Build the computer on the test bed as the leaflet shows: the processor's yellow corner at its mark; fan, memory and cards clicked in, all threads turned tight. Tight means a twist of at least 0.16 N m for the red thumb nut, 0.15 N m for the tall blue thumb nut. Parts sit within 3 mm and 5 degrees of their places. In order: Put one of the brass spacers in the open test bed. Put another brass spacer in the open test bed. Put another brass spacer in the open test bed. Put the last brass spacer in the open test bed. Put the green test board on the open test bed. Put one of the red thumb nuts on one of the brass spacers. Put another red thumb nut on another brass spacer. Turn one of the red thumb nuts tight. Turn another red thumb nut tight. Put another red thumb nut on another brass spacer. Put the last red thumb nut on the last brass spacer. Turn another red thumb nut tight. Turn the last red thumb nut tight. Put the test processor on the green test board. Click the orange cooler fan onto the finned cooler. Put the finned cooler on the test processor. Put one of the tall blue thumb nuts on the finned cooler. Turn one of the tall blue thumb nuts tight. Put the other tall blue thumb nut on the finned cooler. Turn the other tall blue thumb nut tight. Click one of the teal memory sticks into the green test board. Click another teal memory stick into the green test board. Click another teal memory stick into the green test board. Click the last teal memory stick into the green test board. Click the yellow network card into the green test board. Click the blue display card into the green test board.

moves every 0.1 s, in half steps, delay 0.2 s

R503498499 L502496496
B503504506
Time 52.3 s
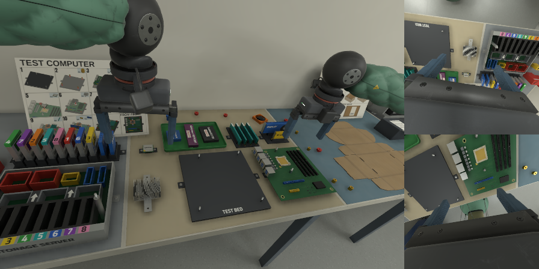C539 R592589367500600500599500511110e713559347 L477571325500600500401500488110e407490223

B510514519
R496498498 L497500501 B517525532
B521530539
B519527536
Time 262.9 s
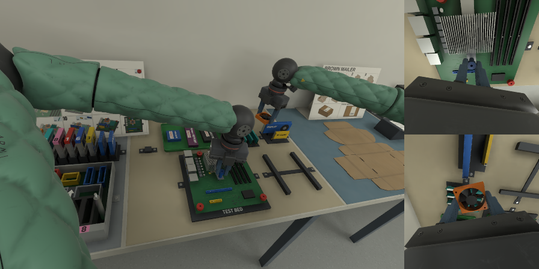C539 R585614426500600500556500417059e694560362 L533628356500600500599500484017e419538316

L499496497501612498500
L499496497500578500500
L499496497500534500500
hold
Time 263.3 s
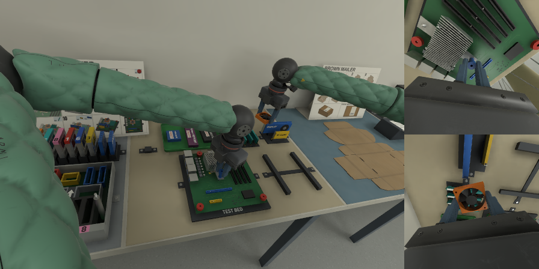C539 R585614426500600500556500417059e694559362 L534628356500600500556500417017e419539316

hold
L499496497500454500510e501500503
L499496497500406500508
L499496497500384500500e501500503
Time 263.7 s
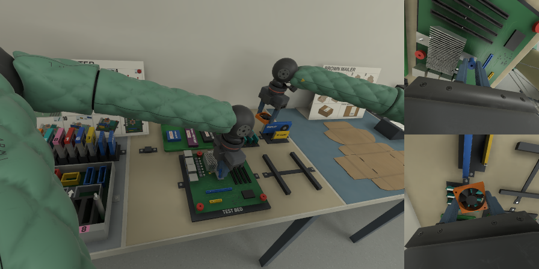C539 R585614426500600500556500417059e694560362 L534628356500600500543500410017e419540316

L499496497500382500500
L498496499500382500500e505498503
L499498497500382500500
L499498497500386500500
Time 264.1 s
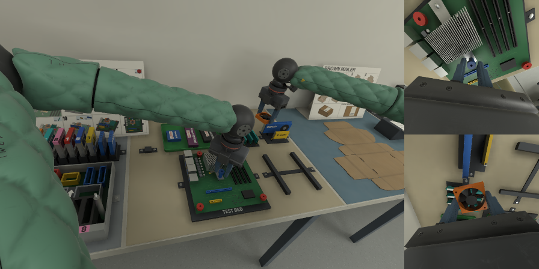C539 R585614426500600500556500417059e694559362 L534628356500600500592500461025e419539316

L499496497500384500500e503502504
L496498498500384500500
L499496497500382500500e503500504
L499498497500384500500
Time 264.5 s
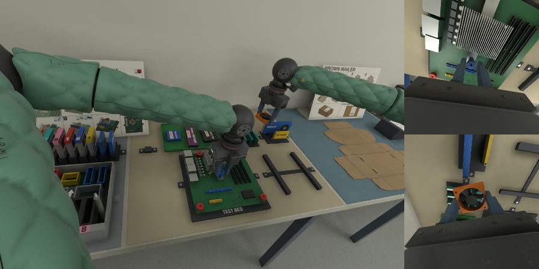C539 R585614426500600500556500417059e694560362 L534628356500600500591500542025e419538316

L499496497500384500500e509498505
L499498497500382500500
L499496497500384500500e504500505
L498498499500382500500
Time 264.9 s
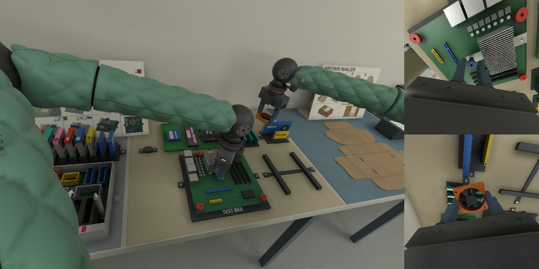C539 R585614426500600500556500417059e694560362 L533628356500600500529500596025e419536316

L499498497500382500500e504500505
L499500497499382502500
L499496497499384502500e504498505
L499496497500384500500
